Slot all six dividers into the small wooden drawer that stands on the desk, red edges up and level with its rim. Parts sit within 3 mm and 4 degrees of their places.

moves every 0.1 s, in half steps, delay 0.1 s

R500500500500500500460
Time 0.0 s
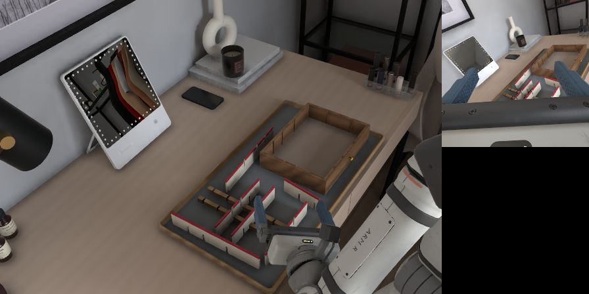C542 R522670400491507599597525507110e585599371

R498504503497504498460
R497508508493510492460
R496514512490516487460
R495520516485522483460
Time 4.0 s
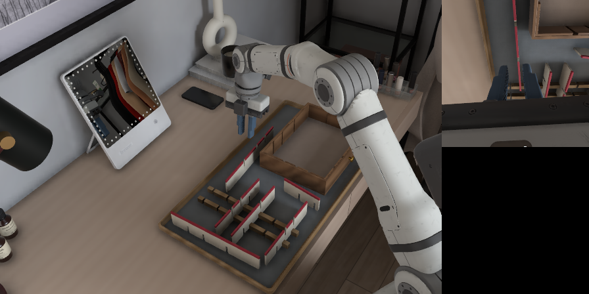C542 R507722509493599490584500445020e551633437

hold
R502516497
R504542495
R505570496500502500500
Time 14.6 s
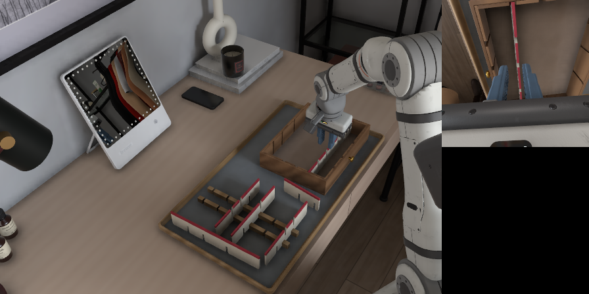C542 R560727499504598519421491560020e575612419

R444498409507498510500
R447500409502500507500
R448500407499500502500
R448500407496500495500
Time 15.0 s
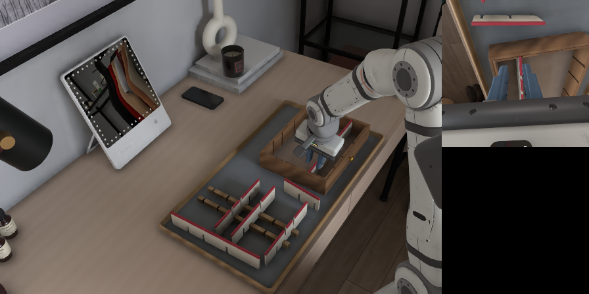C542 R549726480498597524421484559020e574605404

R451500407496502489500
R452502408496502482500
R454504409497502480500
R456506416500502480500
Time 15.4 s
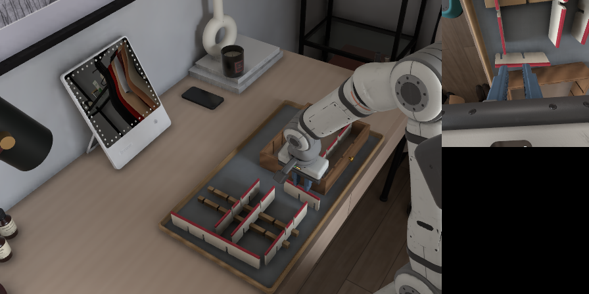C542 R539726460508597522420493560020e571603394

R463508426502502484500
R470512444502502491500
R478512460501500496500
R489508479
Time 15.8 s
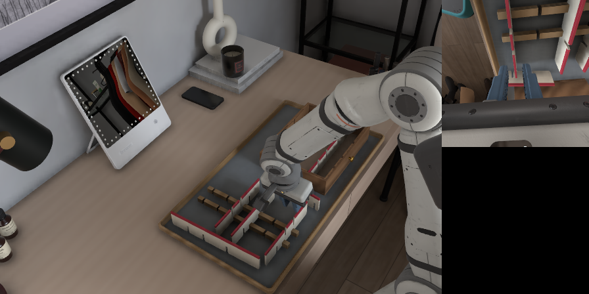C542 R531728446518596524421499561020e567603390

hold
hold
R502500501
R500504500
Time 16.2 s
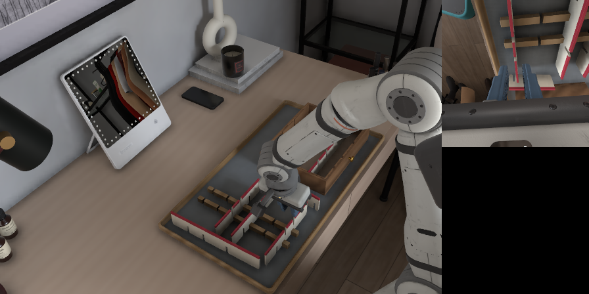C542 R530729445518595524420500560020e565603390

R500528500
R500556500
R500568500
R500564500
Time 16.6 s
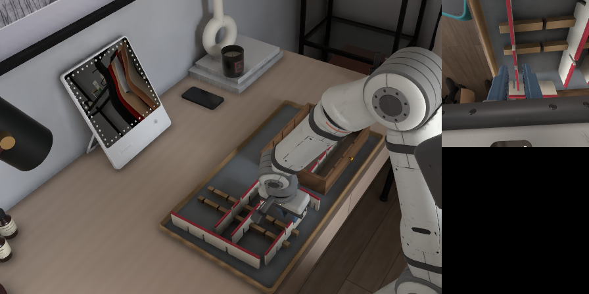C542 R530737445518595524420500561020e561605393

R501550498
R500536500
R500518500
hold
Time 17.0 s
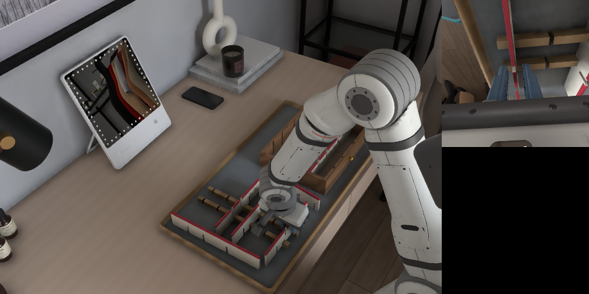C542 R530746445518595524420500560020e554609400

hold
hold
R500498500500500500480
hold
hold
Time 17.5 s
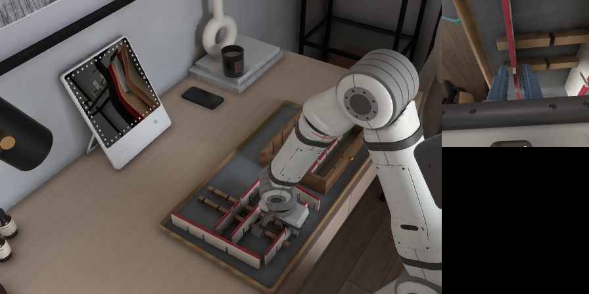C542 R530746445518595524420500560016e553609400

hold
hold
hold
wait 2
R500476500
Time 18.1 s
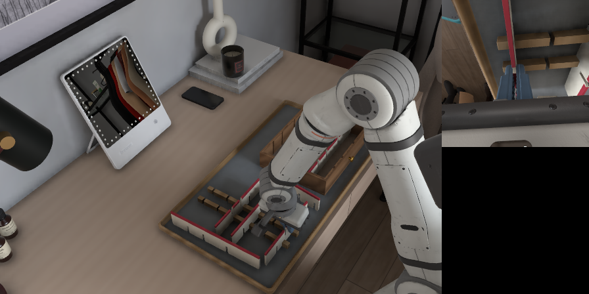C542 R530746445518595524420500560003e553609400

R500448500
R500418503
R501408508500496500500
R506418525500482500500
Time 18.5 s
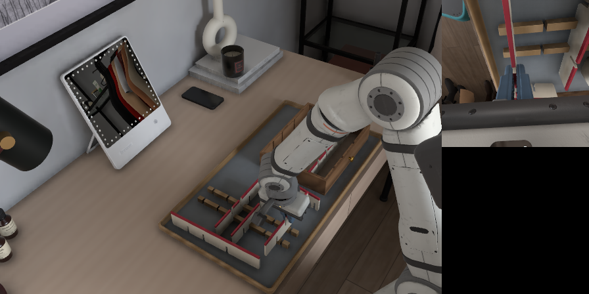C542 R530734445518595524420500560004e560605394

R510438543500470500500
R511464554500464500500
R511482554501462498500
R511494554501462498500
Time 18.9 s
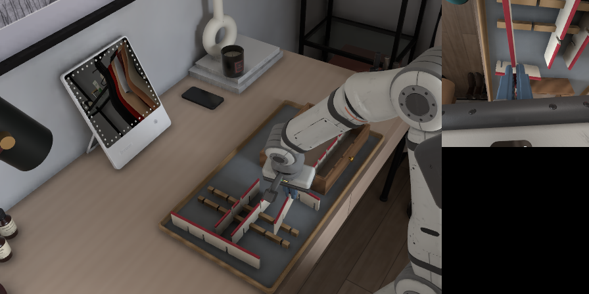C542 R532723454512596527409500542003e570602389

R511498554500462500500
R511500554500462500500
R511500554502460501500
R510500553503460500500
